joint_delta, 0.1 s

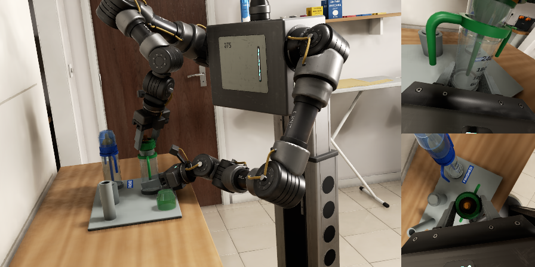R joints 118 -1 -126 129 -71 10 -73, 395 -185 172, 9 -43 -90, -98 -21 0, 56. L joints 34 8 -98 101 31 -33 -150, 397 -185 44, 54 -80 -26, -83 -56 0, 57. Torso joints 785. Camera 1026 1060 517, -54 -81 -23, -81 58 -9

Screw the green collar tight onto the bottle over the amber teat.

R481495491494500481504494 L500500500500500500500495
